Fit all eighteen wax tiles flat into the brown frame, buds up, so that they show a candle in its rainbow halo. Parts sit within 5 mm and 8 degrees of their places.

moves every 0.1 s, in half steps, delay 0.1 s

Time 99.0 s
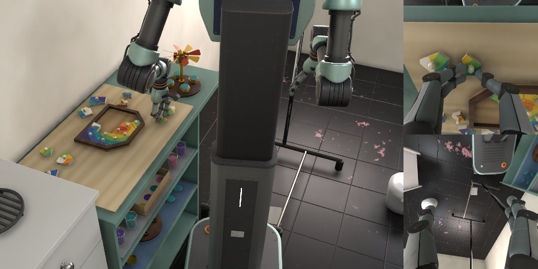C539 R609750619500600500400500509126t500425646i512574647m488574647e604696540 L463783622495600507459504409012t500515646i512486647m488486646e457689547

L500496500t500495500i500506500
L500494500t500495500i500506500m500505500
L501482497t500500499i500501499m500505500
L499468498500502500500t500501499m500505500
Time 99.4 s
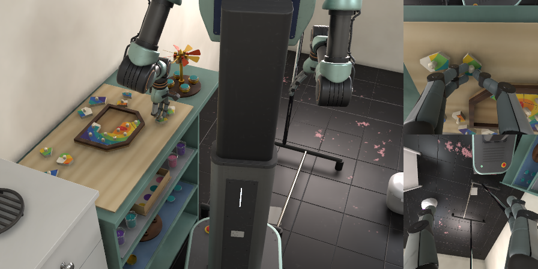C539 R609750619500600500400500509126t500425646i512574647m488574647e604696540 L463782622495600507459504409005t500512646i512489648m488490646e456689547

L496458498500512500500m500505500
L490458499502526499500t500495498i500506498m500501499
L480464498501550497500t500493499
L471472499501572497500t500494499i500505499
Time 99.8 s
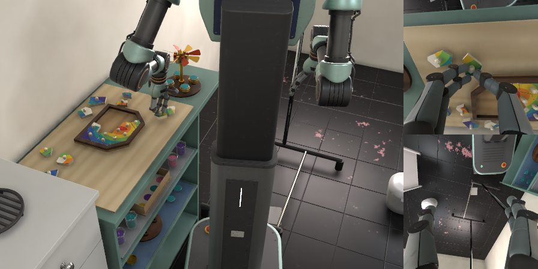C539 R609750619500600500400500509126t500425646i512574647m488574647e604696540 L462774622496600508447505415003t500512645i512489647m488495646e447683546

L466482498499586498500i500505499
L464492499499590498500i500506498
L463498497499592498500
L464500499501594497500
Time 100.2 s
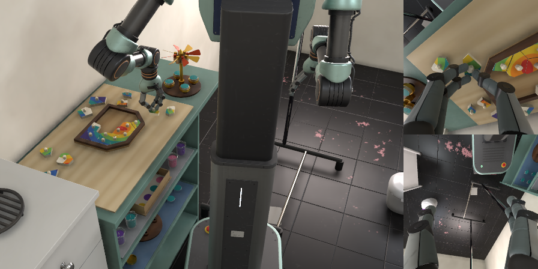C539 R609750619500600500400500509126t500425646i512574647m488574647e604696540 L455771621503600508409506459002t500511646i512488648m488494646e434675550

L466500498499594498500
L466498498498594497500
L464498499496594498500
L464498499499596498500
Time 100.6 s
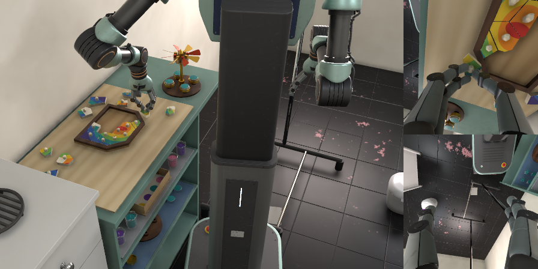C539 R609750619500600500400500509126t500425646i512574647m488574647e604696540 L448771621509600503403508524002t500511646i512488648m488494646e425669556

L466498498499594498500
L466500498498592501500
L471506499498578501500
L480512498498560501500
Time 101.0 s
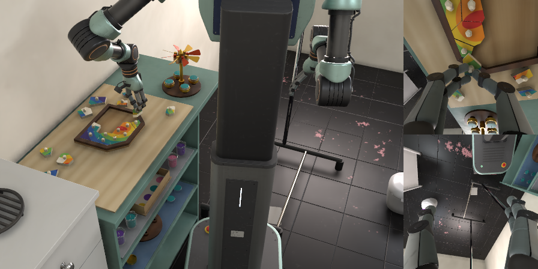C539 R609750619500600500400500509126t500425646i512574647m488574647e604696540 L440772620509600496437509577002t500511646i512488648m488494646e423668560

L490518499498536501500
L496522498498520501500
L499520498
L499512498
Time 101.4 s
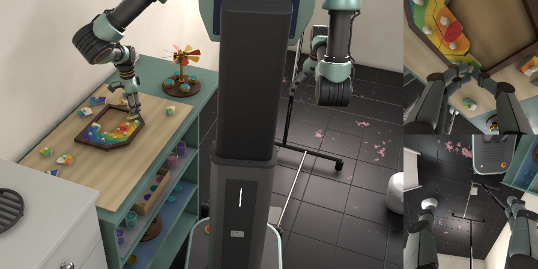C539 R609750619500600500400500509126t500425646i512574647m488574647e604696540 L438776620508599493457510590002t500511646i512488648m488494646e426672560

hold
L502500499
hold
hold
L502506499
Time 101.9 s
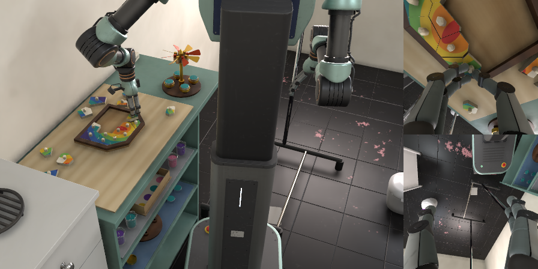C539 R609750619500600500400500509126t500425646i512574647m488574647e604696540 L438777620507599493457510590002t500511646i512488648m488494646e427673560

L502514499
L503516498
L505510497
L504506500
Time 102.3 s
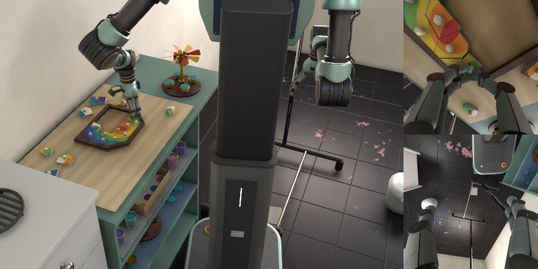C539 R609750619500600500400500509126t500425646i512574647m488574647e604696540 L438780620507599492457510590002t500511646i512488648m488494646e430676559

L503504501
L502502499
hold
hold
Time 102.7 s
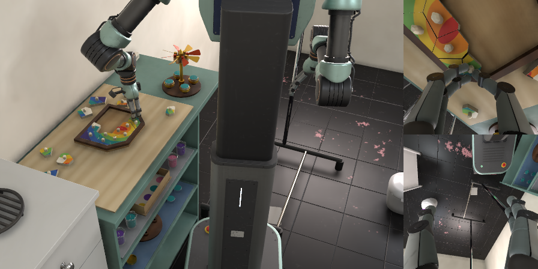C539 R609750619500600500400500509126t500425646i512574647m488574647e604696540 L439781620507599493457510590002t500511646i512488648m488494646e430677559

hold
hold
L501500497
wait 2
Lt500498499i500505499
L502502499t500499500i500502500
Lt500501500i500499500m500499500
Lt500502500i500498500m500497500
Lt500504500i500496499m500496500
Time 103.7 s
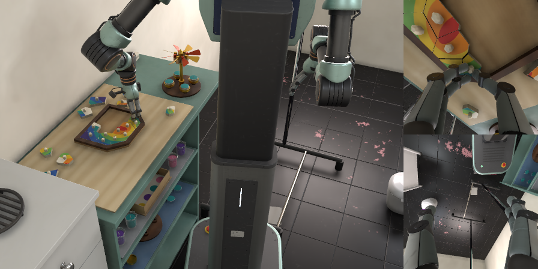C539 R609750619500600500400500509126t500425646i512574647m488574647e604696540 L439781620507599493457510590004t500511645i512487648m488493646e431677559

L500496500t500505500i500495499m500495500
L499480498t500509500i500494499m500492500
L501466502502498499500i500497500m500493501
L499462514503492501500t500503500
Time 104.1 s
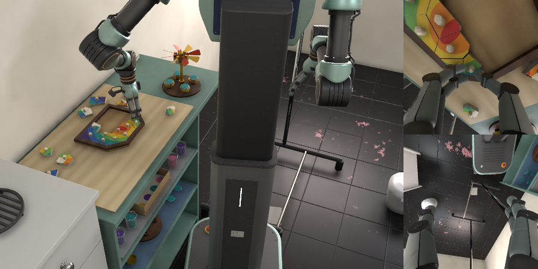C539 R609750619500600500400500509126t500425646i512574647m488574647e604696540 L438778620507599493456510589017t500519645i512482647m488486646e428674559

L494468532501482502500m500497501
L483478564502462503500
L473490594503444505500
L469498610503436505500
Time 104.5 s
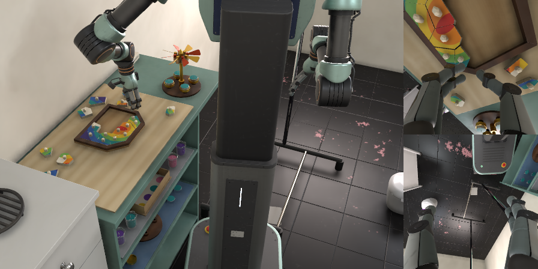C539 R609750619500600500400500509126t500425646i512574647m488574647e604696540 L435773632506600496436507576019t500519645i512482647m488483647e426675566

L469500613501434506500i500500499
L469498613502432508500
L470498612502434508500
L476502595502444508500
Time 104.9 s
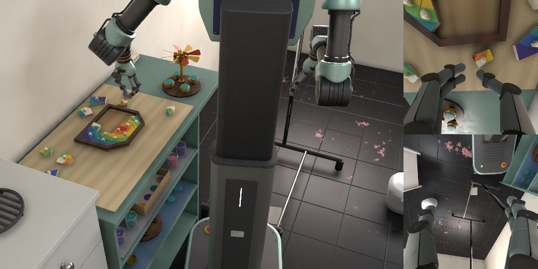C539 R609750619500600500400500509126t500425646i512574647m488574647e604696540 L428774655503600500408503538019t500519645i512482646m488483647e434684583

L483508572500456507500
L489514544500472504500
L495516522501486502500
L499514506
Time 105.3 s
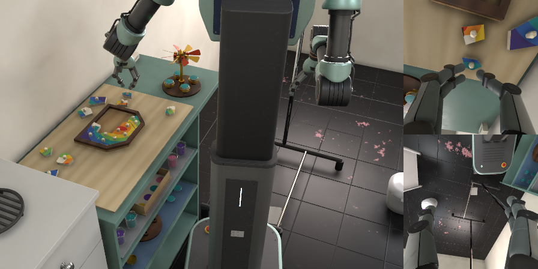C539 R609750620500600500400500509126t500425646i512574647m488574647e604696540 L425777666501600500401501516019t500519645i512482646m488483647e440688594

L498508501
L501504497
hold
hold
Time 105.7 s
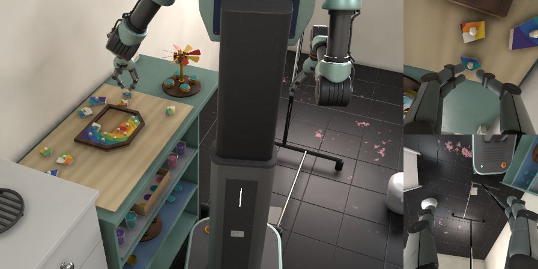C539 R609750619500600500400500509126t500425646i512574647m488574647e604696540 L425778667500600500401500516019t500519645i512482646m488483647e441688595

hold
L501510497
L501522497
L502522499
L502514499
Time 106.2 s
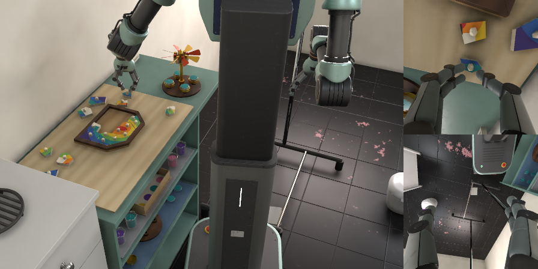C539 R609750619500600500400500509126t500425646i512574647m488574647e604696540 L425781667500600500401500516019t500519645i512482646m488483647e443689597

L501506497
hold
hold
hold
L502500499t500495500i500504500m500505500
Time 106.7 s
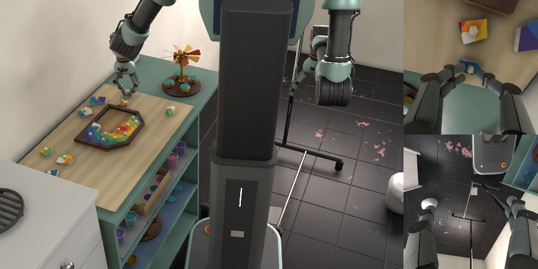C539 R609750619500600500400500509126t500425646i512574647m488574647e604696540 L425783667500600500401500516019t500519645i512482646m488483647e443690597

hold
Lt500495500i500504500m500505500
Lt500495500i500504500m500505500
Lt500495500i500504500m500505500
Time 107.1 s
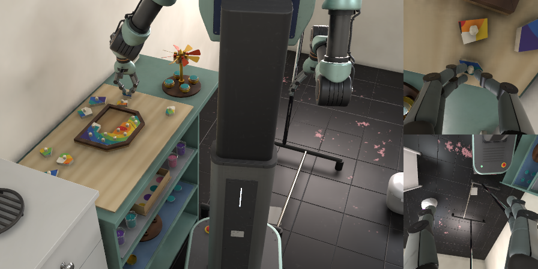C539 R609750619500600500400500509126t500425646i512574647m488574647e604696540 L425783667500600500401500516009t500513645i512486646m488488647e444690597

L501492497t500495500i500504500m500505500
L501480497t500501500i500499500m500505500
L501468497500498500500t500498499i500502499m500501499
L503458493500488500500t500496498i500504499m500501499
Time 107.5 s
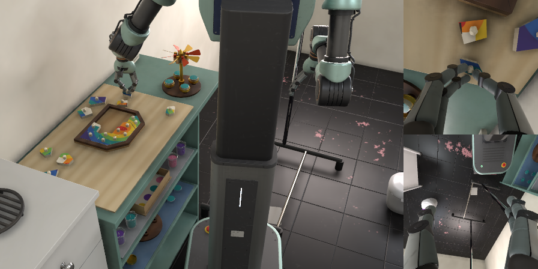C539 R609750619500600500400500509126t500425646i512574647m488574647e604696540 L425780667500600500401500516005t500512646i512486647m488493647e442689596

L503456486500474500500i500504499
L506460475499450498500
L507470465499430498500
L508482460499418498500
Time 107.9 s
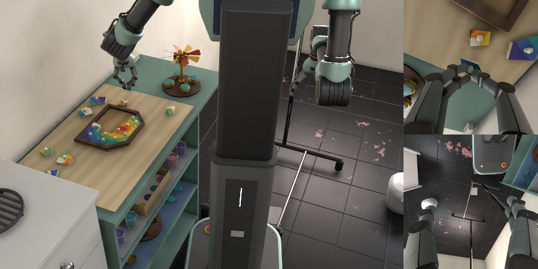C539 R609750619500600500400500509126t500425646i512574647m488574647e604696540 L426772662500600500401500484003t500510645i512487647m488493646e436686589

L509492457499412498500
L510498459501410497500
L510500459501410497500
L509498457501410497500
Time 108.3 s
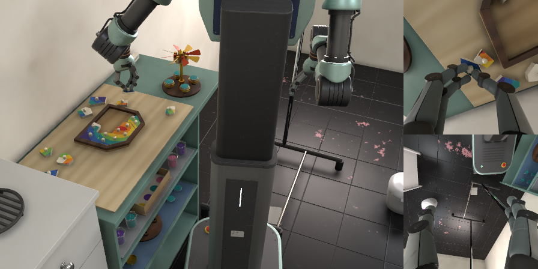C539 R609750619500600500400500509126t500425646i512574647m488574647e604696540 L427772654502600501429502429003t500510645i512487647m488493646e432683581

L509498457501410497500
L509498457501410497500
L510498459501412497500
L510498459502410499500
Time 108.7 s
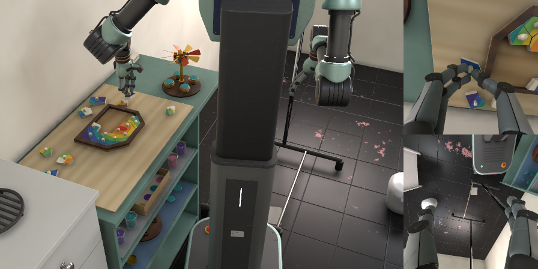C539 R609750619500600500400500509126t500425646i512574647m488574647e604696540 L429772646502600502484503401003t500510645i512487647m488493646e428678573

L510498459502410499500
L510498459502408499500
L510498459502410499500
L511498456502410499500
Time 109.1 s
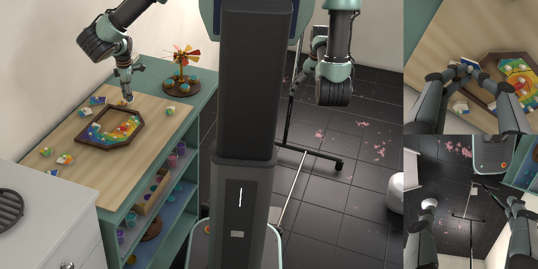C539 R609750619500600500400500509126t500425646i512574647m488574647e604696540 L431772638500600504546504411003t500510645i512487647m488493646e425673567

L511498456502410499500
L510498459503410501500t500498500i500505498
L509500461501412502500
L510504466501424502500
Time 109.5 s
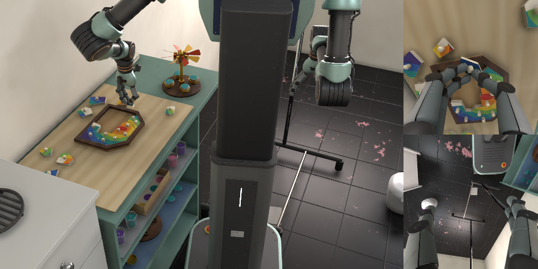C539 R609750619500600500400500509126t500425646i512574647m488574647e604696540 L432772629497600505589505455003t500510646i512487647m488493646e423669561

L508512474500442500500
L504520483502462499500
L502524492500480500500
L502518496
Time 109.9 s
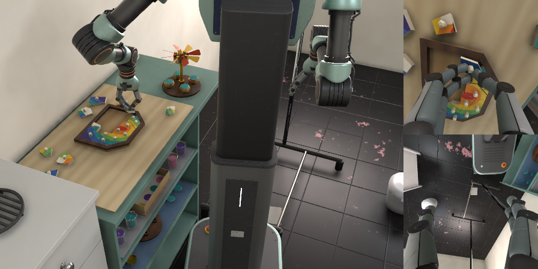C539 R609750619500600500400500509126t500425646i512574647m488574647e604696540 L433776625496600504598505483003t500511646i512487647m488493646e426672558

L502510499
L502504499
hold
hold
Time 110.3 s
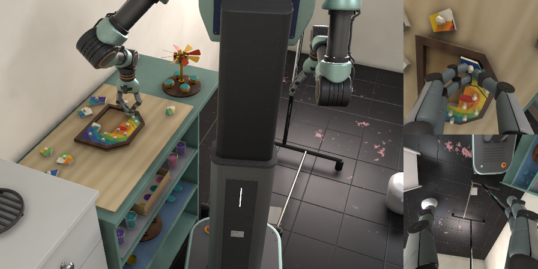C539 R609750619500600500400500509126t500425646i512574647m488574647e604696540 L433777625495600504599505484003t500511646i512487647m488493646e428674558

hold
L502500499500492500500
L503502501500486500500
L504508500500488500500
L504512500
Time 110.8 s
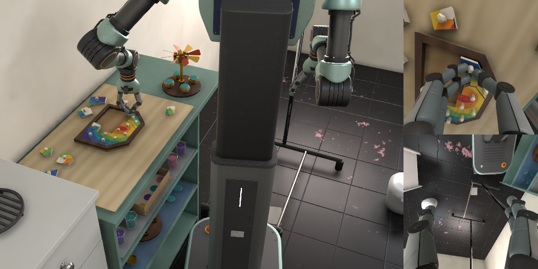C539 R609750619500600500400500509126t500425646i512574647m488574647e604696540 L434778625495600504599505490003t500511646i512487647m488493646e429675558

L504512500
L506510499
L506506499
L503504498
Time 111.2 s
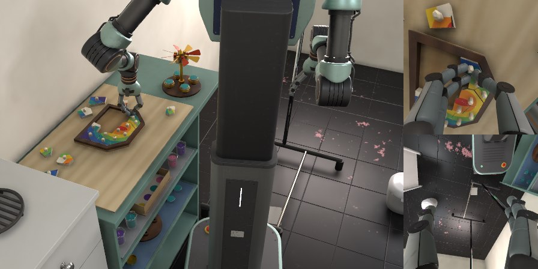C539 R609750619500600500400500509126t500425646i512574647m488574647e604696540 L434781625495600504599505491003t500510646i512487647m488493646e432677558

L502502499
hold
hold
Li500503499
L502502499t500499500i500501500
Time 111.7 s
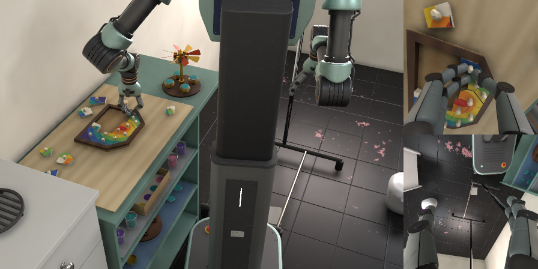C539 R609750619500600500400500509126t500425646i512574647m488574647e604696540 L435781625495600504599505491003t500510646i512487647m488493646e432677558

Lt500501500i500499500m500499500
Lt500503500i500498500m500497500
L500500500t500505500i500497499m500496500
L500494500t500506500i500496499m500495500
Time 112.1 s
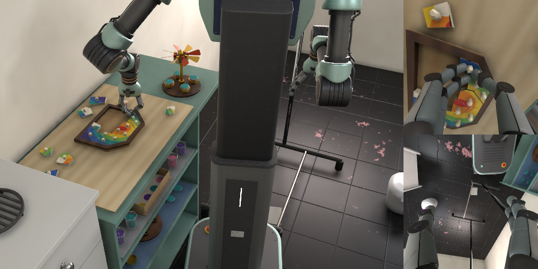C539 R609750619500600500400500509126t500425646i512574647m488574647e604696540 L435781625495600504599505491005t500510645i512485647m488492646e432678558

L500480500t500510501i500494500m500492501
L504466500500498500500t500507500i500498500
L518460503500492500500t500504500i500501500
L539466509497482499500i500502500m500497500
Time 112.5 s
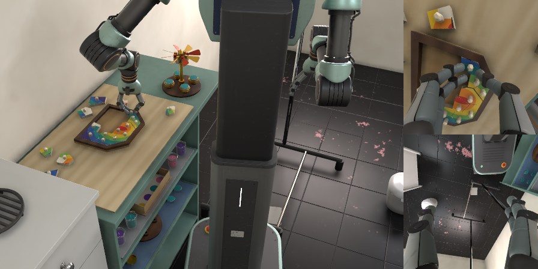C539 R609750619500600500400500509126t500425646i512574647m488574647e604696540 L435777625495600504600505492019t500519646i512481646m488485647e429674558

L574478521494462499500t500499500
L606492531492444498500
L629496538489434497500
L631498537489434497500
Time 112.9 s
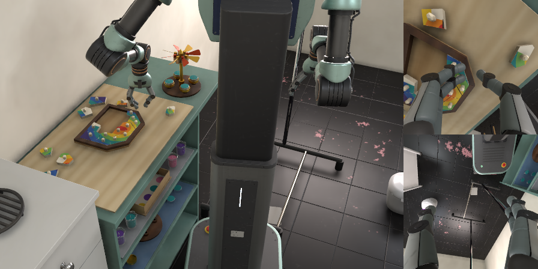C539 R608750619500600500400500509126t500425646i512574647m488574647e604696540 L451774630496600498598504521019t500519645i512482646m488483646e444688559

L613502531492442498500
L585510523493454497500
L551516514496472498500
L525518506499486498500
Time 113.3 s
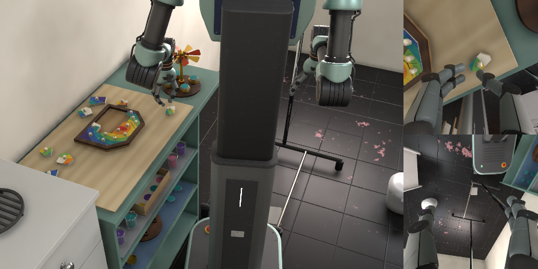C539 R609751619500600500400500509126t500425646i512574647m488574647e604696540 L472775636500600492583505555019t500518645i512482646m488483646e464698564

L510516501
L502510499
hold
hold
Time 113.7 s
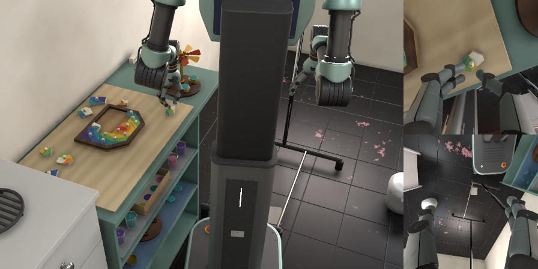C539 R609750619500600500400500509126t500425646i512574647m488574647e604696540 L474778636501600491581505558019t500518645i512482646m488483646e466699565

hold
L499512498
L499524498
L500524500
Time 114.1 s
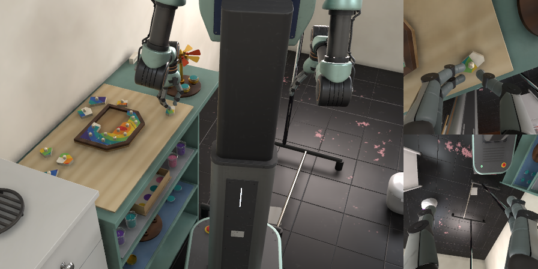C539 R609750619500600500400500509126t500425646i512574647m488574647e604696540 L474780636501600491581505558019t500518645i512482646m488483646e467699566

L500516500
L500508500
hold
hold
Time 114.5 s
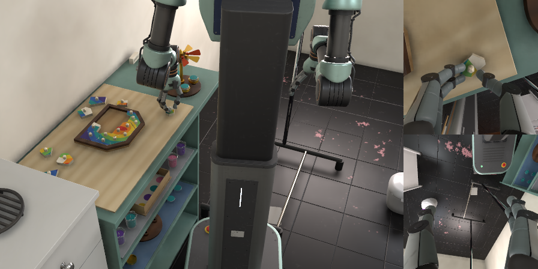C539 R609750619500600500400500509126t500425646i512574647m488574647e604696540 L474783636501600491581504558019t500518645i512482646m488483646e467699566

hold
Lt500495500i500505500m500505500
L499500498
Lt500495500
Lt500495500i500505500m500505500
L502498499t500495500i500505500m500505500
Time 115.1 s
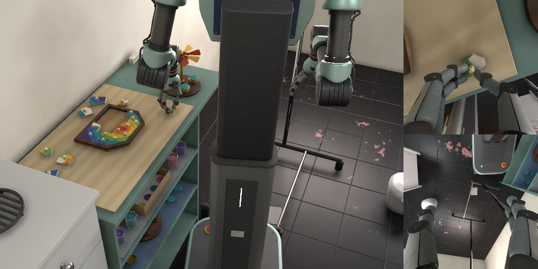C539 R609750619500600500400500509126t500425646i512574647m488574647e604696540 L474783636501600491581504558008t500513646i512487647m488488647e467699566

L502494499t500495500i500505500m500505500
L502482499t500501500i500500499m500505500
L496468498t500501499i500500499m500505500
L485460491t500496498i500504498m500501499
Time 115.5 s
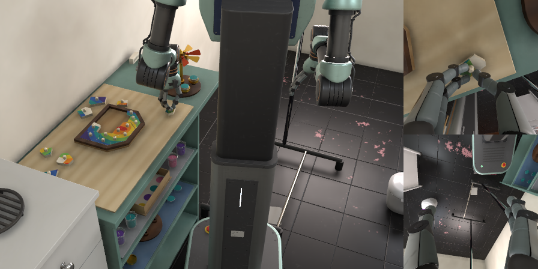C539 R609750619500600500400500509126t500425646i512574647m488574647e604696540 L474780636501600492581504558005t500513646i512488647m488493647e466699565

L466458479t500493498i500505499m500500499
L431462460499502503500
L402472443t500496499i500505499
L381484432499502503500
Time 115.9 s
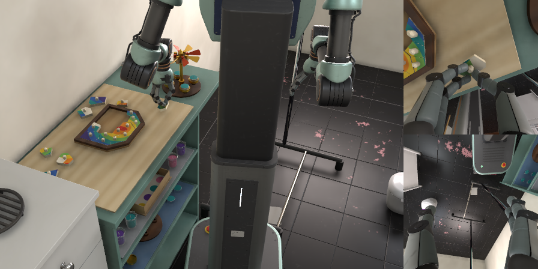C539 R609751619500600500400500509126t500425646i512574647m488574647e604696540 L462772629499600491582506557002t500510645i512487647m488494646e449691559

L374494429500502504500
L377498430500502504500
L380498431500502504500
L381498432500502504500
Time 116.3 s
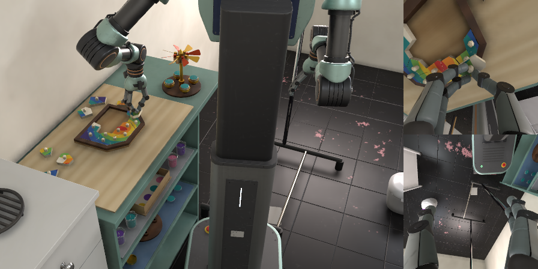C539 R608750619500600500400500509126t500425646i512574647m488574647e604696540 L436772615496600492582508556002t500510646i512487648m488493646e423667557

L381498432500504504500
L397504443
L423512458499502503500
L453520473
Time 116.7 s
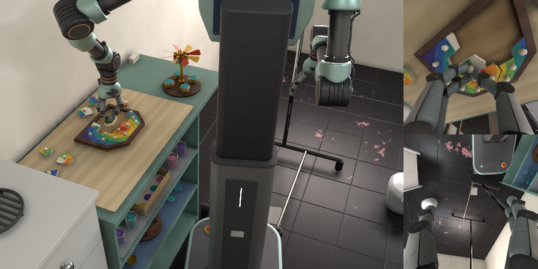C539 R609750619500600500400500509126t500425646i512574647m488574647e604696540 L415773603494599492583509555002t500510645i512487648m488493646e413651562

L477522486
L494518494501500502500
L501510497
L502504499
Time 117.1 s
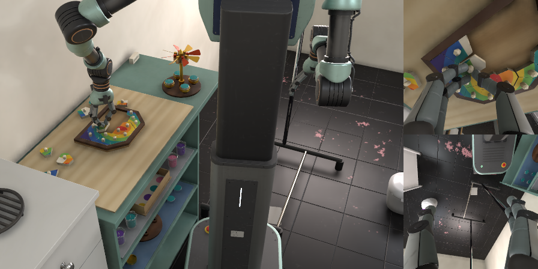C539 R609750619500600500400500509126t500425646i512574647m488574647e604696540 L412777601494599492583510555002t500510646i512487648m488493646e415655559

hold
hold
hold
L503500501501490502500
L503502501501480502500
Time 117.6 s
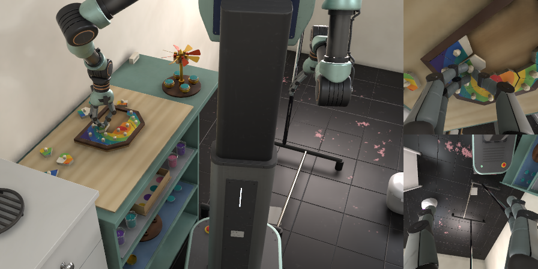C539 R609750619500600500400500509126t500425646i512574647m488574647e604696540 L411777601493599492583510555002t500510646i512487648m488493646e416655559

L503506501501484502500
L501512502
L500514500500498500500
L500510496
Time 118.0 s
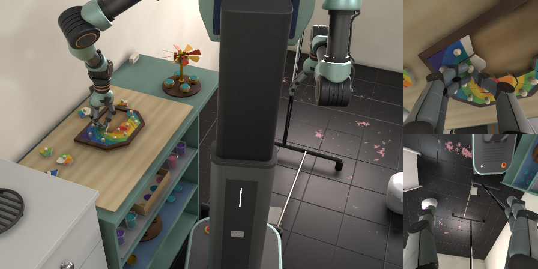C539 R609750619500600500400500509126t500425646i512574647m488574647e604696540 L412780602493599492577510562002t500510645i512487648m488493646e418659558

L500506496
L501504497
hold
hold
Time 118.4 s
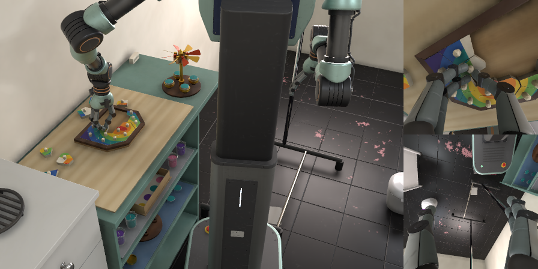C539 R609750619500600500400500509126t500425646i512574647m488574647e604696540 L411781601494599492577510563002t500510645i512488647m488493646e419660557

hold
L502502499t500499500i500503499
L502504499t500500501i500501500
Lt500502500i500498500m500498500
Lt500504500i500497500m500497500
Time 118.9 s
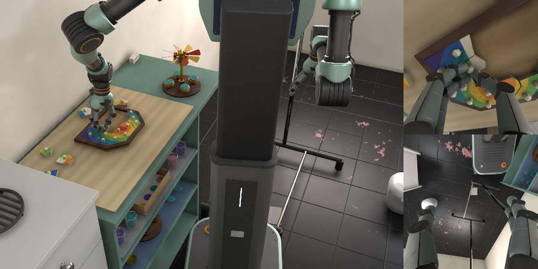C539 R609750619500600500400500509126t500425646i512574647m488574647e604696540 L411781601493599492577510563002t500509645i512487648m488493646e419661557

L500500500t500505500i500496500m500495500
L500494500t500510500i500494499m500492500
L500480500t500510501i500497499m500492501
L499466498500498500500i500499499
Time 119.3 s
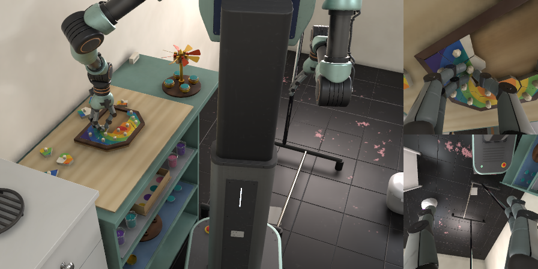C539 R609750619500600500400500509126t500425646i512574647m488574647e604696540 L411781601494599492577510563014t500516645i512482647m488488646e418659558

L487460490502488499500t500502501
L470466478502474499500t500499500
L439480458503450498500m500499500
L411492439505430497500
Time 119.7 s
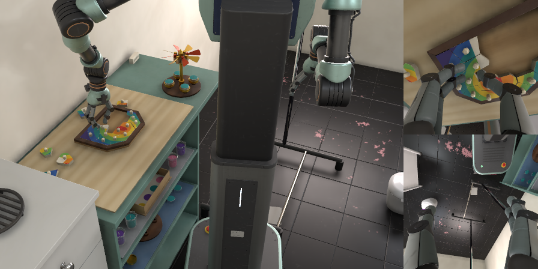C539 R609750619500600500400500509126t500425646i512574647m488574647e604696540 L407774598495600492569509572020t500519646i512482647m488483647e410646564

L397496432506422499500i500501500
L394496431507420500500
L393498429507418500500
L388498425507414500500
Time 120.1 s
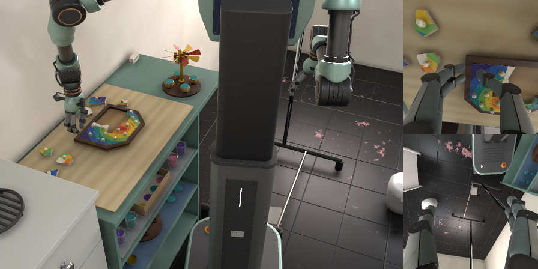C539 R608750619500600500400500509126t500425646i512574647m488574647e604696540 L386774585500600495521505598019t500519646i512482647m488483647e410644562

L401502434508422502500
L421506448507436503500
L448514464502456503500
L474516481501476502500
